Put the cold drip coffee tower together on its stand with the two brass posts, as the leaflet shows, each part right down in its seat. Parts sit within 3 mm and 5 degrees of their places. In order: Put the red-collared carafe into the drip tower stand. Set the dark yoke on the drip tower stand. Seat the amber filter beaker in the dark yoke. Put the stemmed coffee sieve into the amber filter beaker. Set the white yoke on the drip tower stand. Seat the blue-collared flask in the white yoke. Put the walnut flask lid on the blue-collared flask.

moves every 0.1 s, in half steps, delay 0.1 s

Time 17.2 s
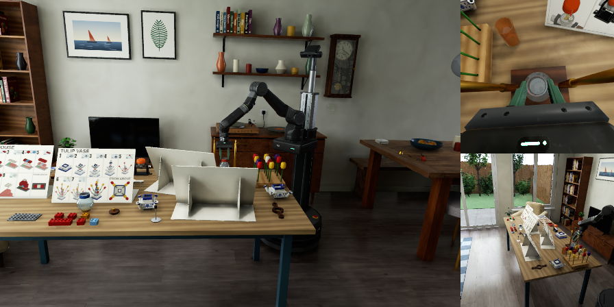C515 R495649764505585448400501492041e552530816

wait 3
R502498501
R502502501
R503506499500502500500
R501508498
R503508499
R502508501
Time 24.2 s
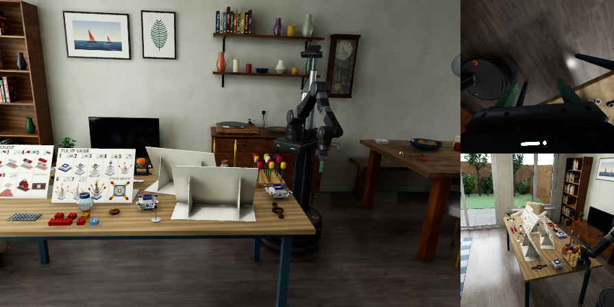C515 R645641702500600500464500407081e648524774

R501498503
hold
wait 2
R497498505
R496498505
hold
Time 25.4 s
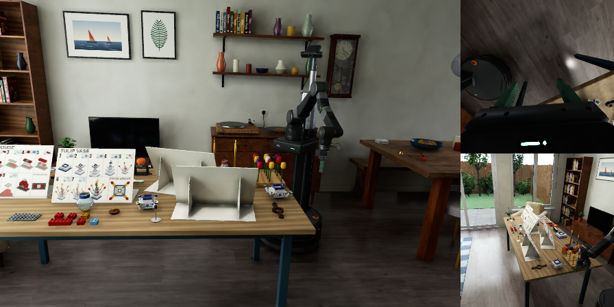C515 R644641702500600500464500407081e648524774

B505528467
B506536456
B507543447
B509549438
B511554431
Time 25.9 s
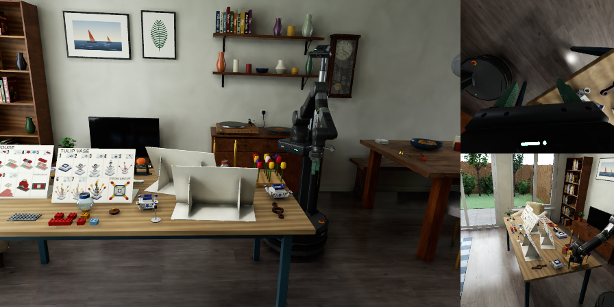C515 R629641689500600500450499413081e645525762

B512559426
B512562423
B512563421
B513562421
B513561423
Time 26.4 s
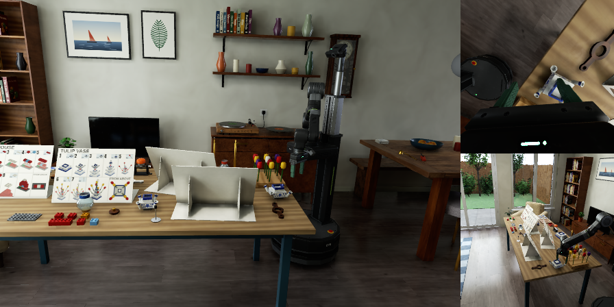C515 R597642673500600500428500431081e633524739

B512558427
B510554432
B509548439
B507542447
B506535457
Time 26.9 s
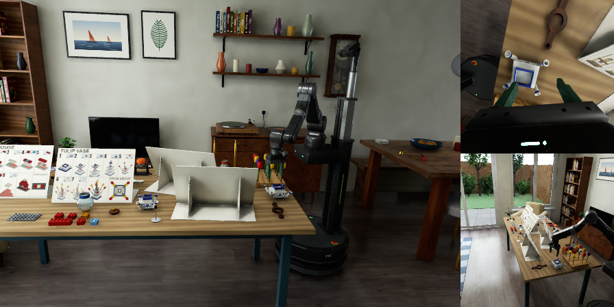C515 R564642667500600500413500451081e615524721

B504526467
B503517479
B501508490
hold
hold
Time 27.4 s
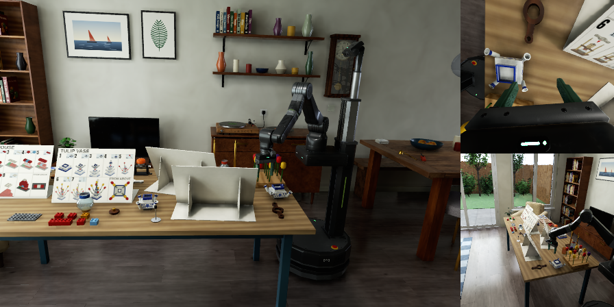C515 R553642666500600500409500459081e606524715

hold
hold
hold
hold
R511498483500496500500
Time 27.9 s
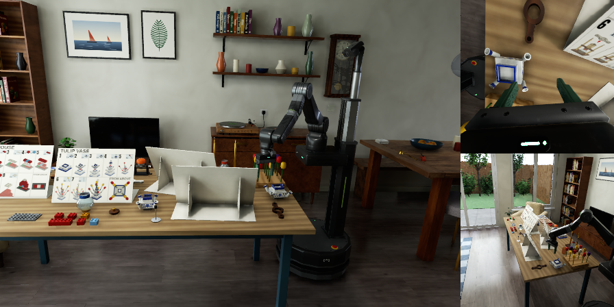C515 R553642666500600500409500459081e607524715

R522498459500492500500
R534498434500488500500
R542500418500486500500
R544514410500486500500
R542530414500486500500
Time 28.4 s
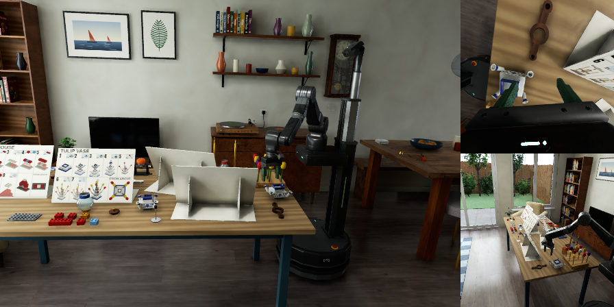C515 R561642651500600500413500451081e611529709

R538554425498488499500
R533572436497490501500
R529580445499492502500
R524574450500494500500
R518558462498494499500
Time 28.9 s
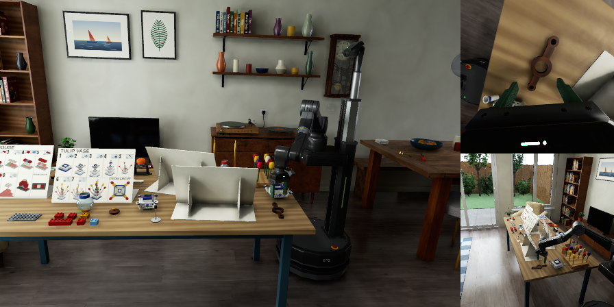C515 R569659632499600501418500443081e615548696

R513538477
R507516490
R504504497
hold
hold
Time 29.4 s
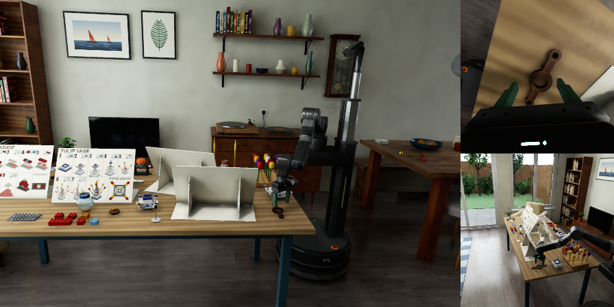C515 R572667627500600500419500441081e617558692

R494510504
R486524506500502500500
R485534508
R488534506
R496528505
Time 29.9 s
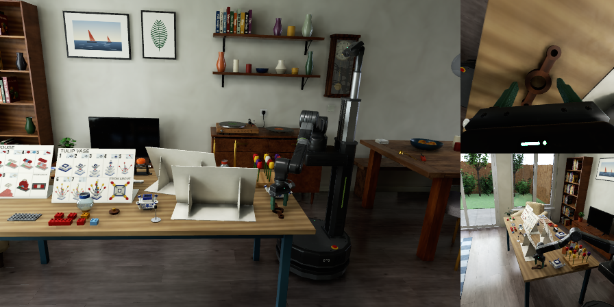C515 R569672628500600500419500442081e615562691

R499520502
R502510501
hold
hold
R502496501500500500468
hold
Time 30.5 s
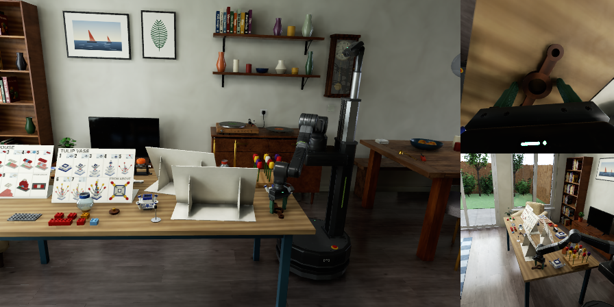C515 R569677628500600500419500442081e614567691

hold
R501498503
hold
hold
hold
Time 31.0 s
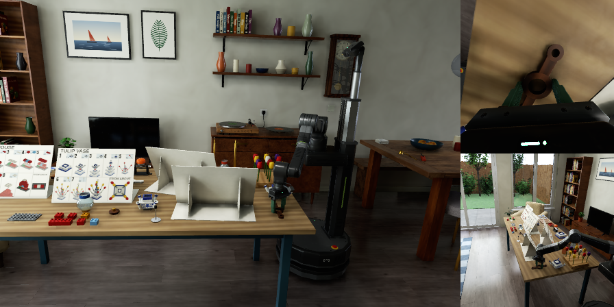C515 R569676628500600500419500442059e614567691

hold
R501474503
R501448503
R502418501
R502402505500502500500
R496394518500506500500
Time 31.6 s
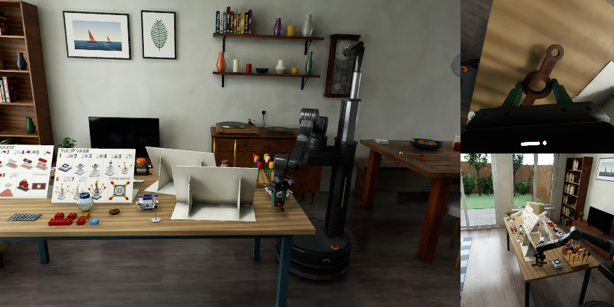C515 R568664628500600500419500442059e615559692

R486400538500510500500
R476416564500516500500
R466434584500522500500
R463448595502524501500
R463454595502526501500
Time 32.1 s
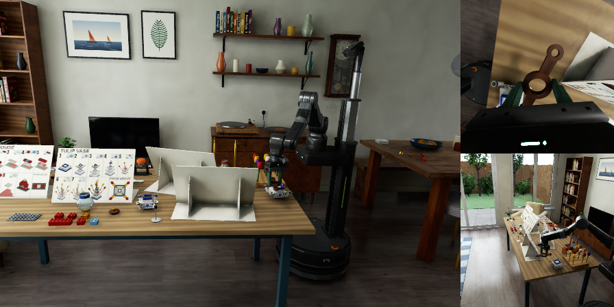C515 R562642643500600499411500454059e613536703

R463456595500528500500
R462456597500528500500
R461454599503528499500
R462454597502530501500
R462454597500530500500
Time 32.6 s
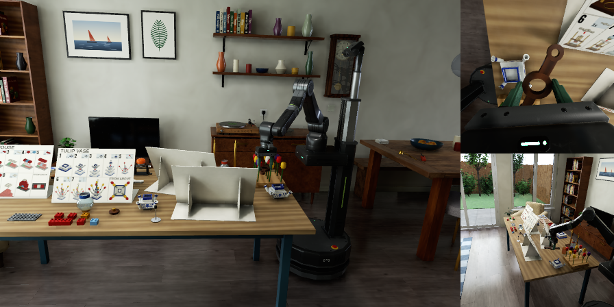C515 R551631669500600500402500478059e608520718

R462454597500530500500
R462454597500530500500
R462456597502530501500
R462456597502530501500
R461456599500532500500
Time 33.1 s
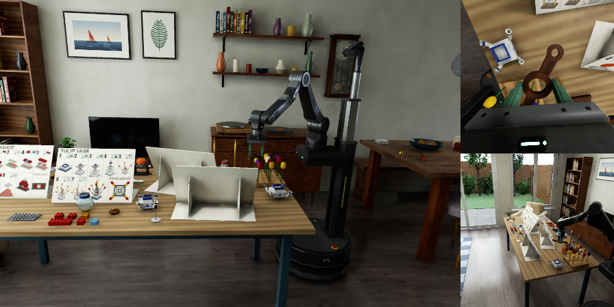C515 R540619694500600500400500507059e605508734

R461458599500532500500
R461462599501532498500
R461466599502534501500
R459468603502534501500
R461472603500534500500
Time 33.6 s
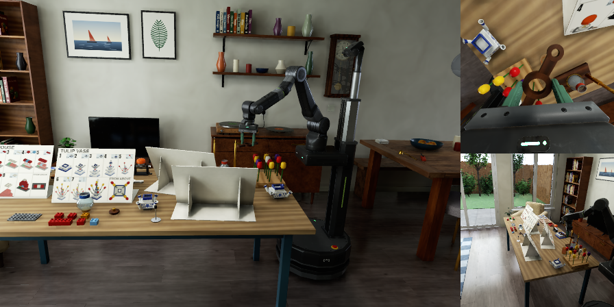C515 R529609721500600500407500537059e602501749

R459474603500534500500
R459480603500534500500
R458484604502534501500
R458488604502534501500
R458490604500534500500
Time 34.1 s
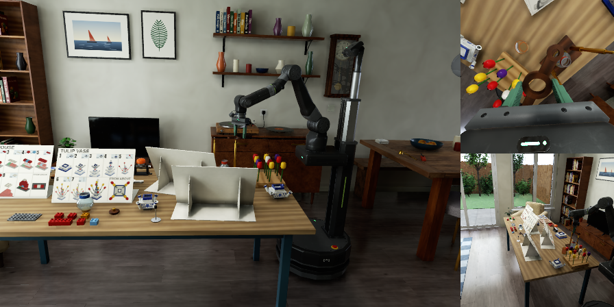C515 R518604748500600500423500564059e598500762

R460494601500532500500
R464496594502530501500
R472498571502522501500
R484498548500514500500
R493498523500508500500
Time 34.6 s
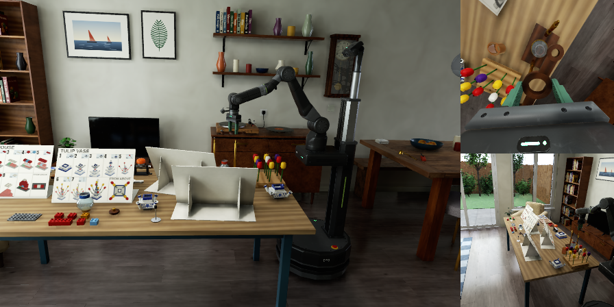C515 R508603771500600500442500582059e591502773

hold
hold
hold
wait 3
R503500499
hold
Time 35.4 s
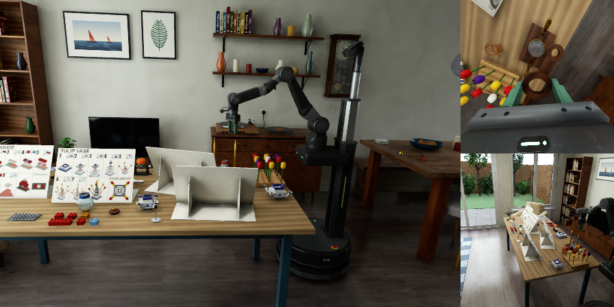C515 R507603773500600500444500583059e590503774

hold
hold
R488496492
R471494482
R456494472
R449498467499498502500
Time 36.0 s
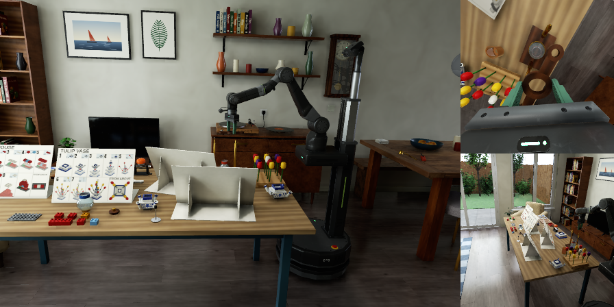C515 R504602771500600500444500583059e588504773

R458514471
R475530483
R490534493
R498528499
R502516501
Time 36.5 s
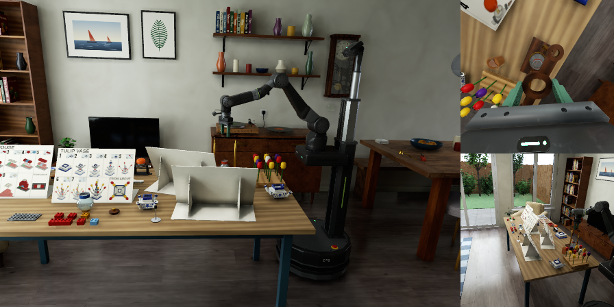C515 R495608765500600500444500583059e580512769

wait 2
R502498501
hold
R502502501
R502508501502500501500
R504510502
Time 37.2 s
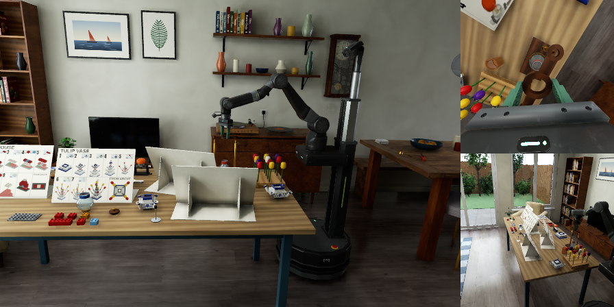C515 R495610765500600500444500583059e579513769

R504510502
R502508501500502500500
R502508501
R502508501500500500500
R502508501
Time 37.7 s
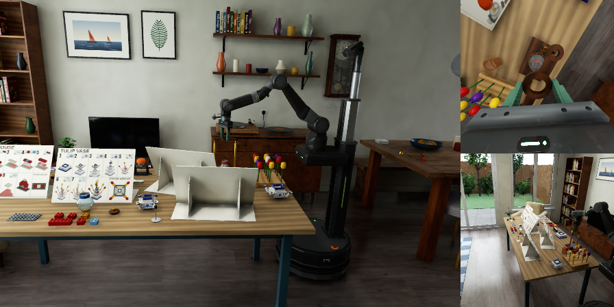C515 R495613765500600501444499583059e579514769

R502508501
R502508501
R502510501
R502510501
R502508501
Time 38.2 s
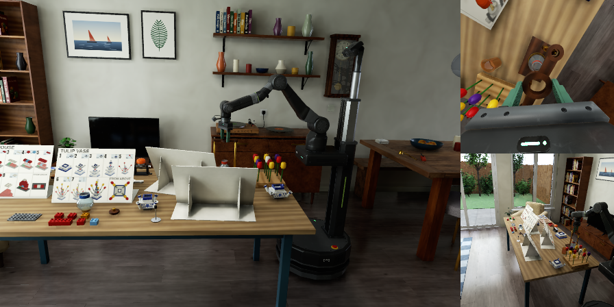C515 R495616765500600501444499583059e578515768

R502508501
R502508501
R502510501
R502510501
R502508501
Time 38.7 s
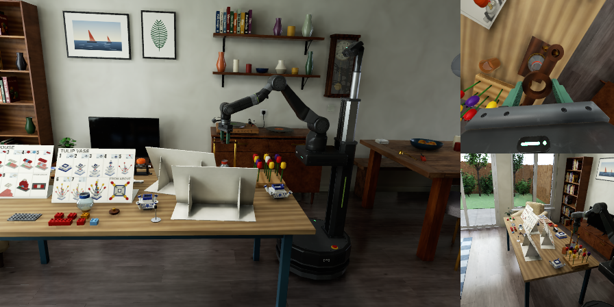C515 R495619765500600501444499583059e577517768

R502504501
hold
hold
hold
R503516499
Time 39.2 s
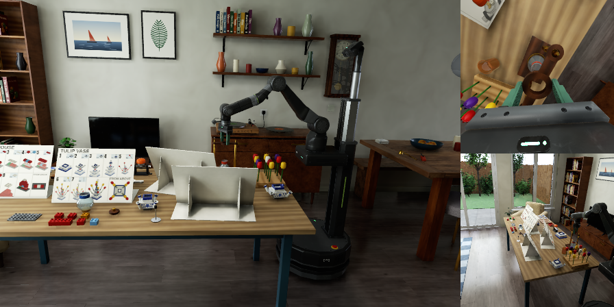C515 R495620765500600501444499583059e576517768

R502534501
R502548501
R502552501
R504554502
R502554501
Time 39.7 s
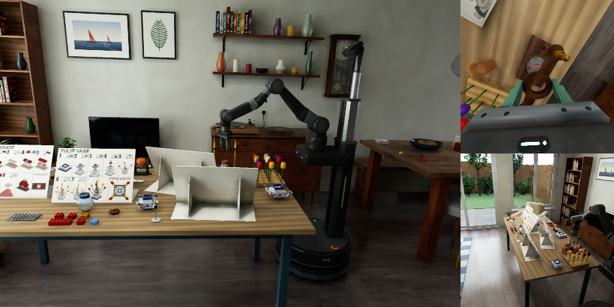C515 R495631765500600501444499583059e573521767

R502554501
R502552501
R502540501
R502528501
R502518501
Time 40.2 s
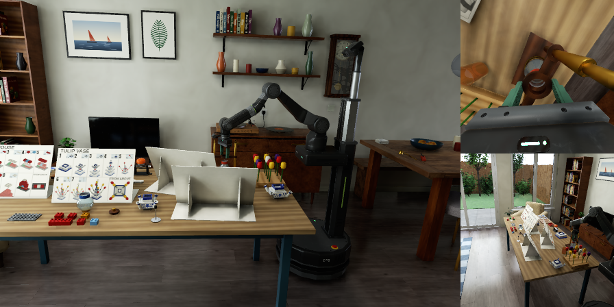C515 R495645765500600501444499583059e568529766

R502512501
R502506501
hold
hold
R502498501500500500514
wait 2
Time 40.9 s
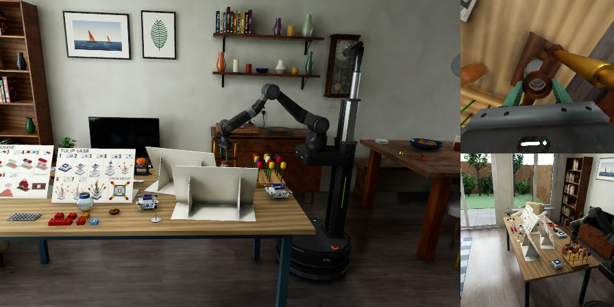C515 R495647765500600501444499583059e567530766

hold
hold
hold
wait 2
R502476501
R502448501
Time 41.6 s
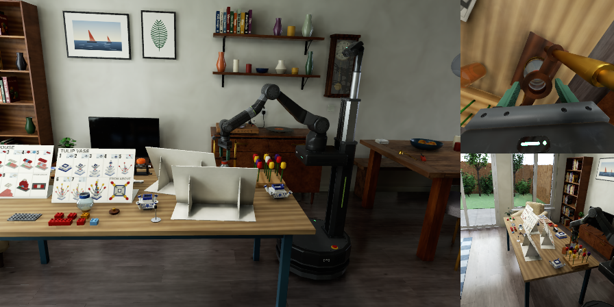C515 R495647765500600501444499583073e567530766

R502418501
R502400501
R502388501
R504388497500500500503
R510400489498492504500
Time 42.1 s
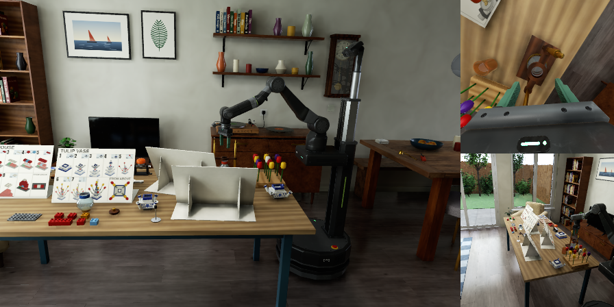C515 R495622765499600500444499583073e575519768

R520420476494484508500
R530462466490476511500
R534502457487470514500
R537528451486466515500
R539534452484466515500
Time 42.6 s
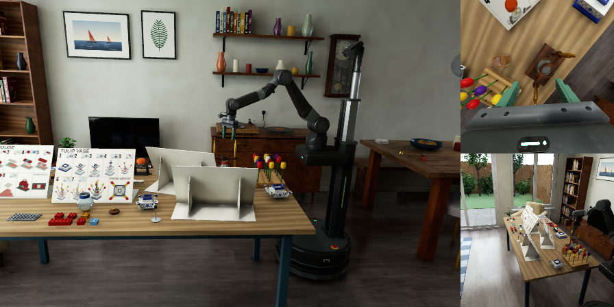C515 R501611756491599492429499570076e586507768

R541536453483466512500
R541536453483466512500
R541536451482466509500
R541536453482468509500
R541536453481468507500
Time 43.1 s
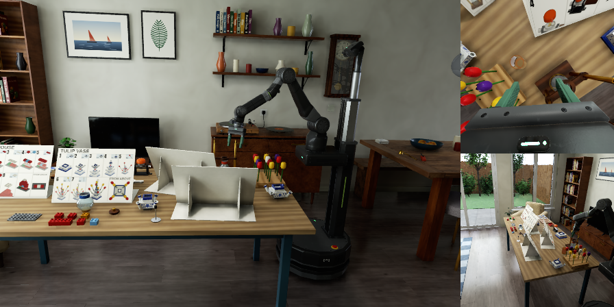C515 R512622743486595473410500544076e590504766

R541540451481466507500
R539554448481468507500
R533570445483472503500
R519584451488480501500
R506586461
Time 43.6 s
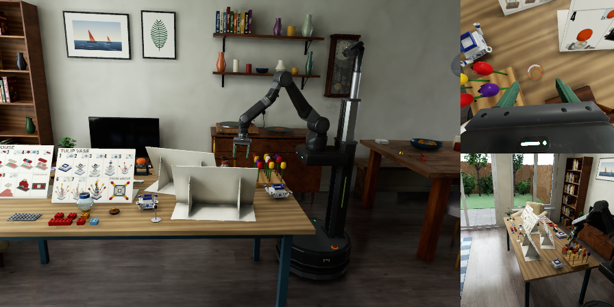C515 R521637729492589455402500518076e585510763

R502570472497498501500
R500546482
R501522494
hold
R502498501
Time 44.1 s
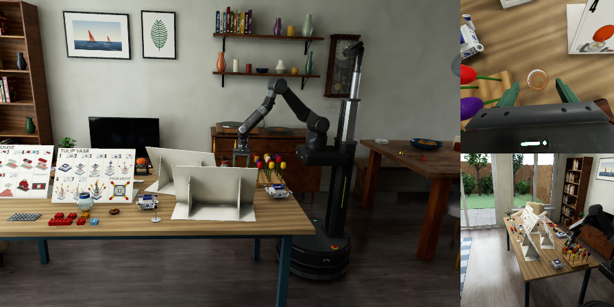C515 R521651724493588454401500516076e577521757

hold
R500500500
R500512496
R500526491
R500536487
R498536486
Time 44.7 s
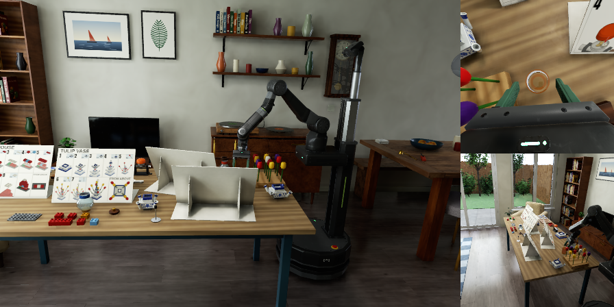C515 R521655722493588454401500516076e575523756

R501530489
R501520494
R501510498
hold
hold
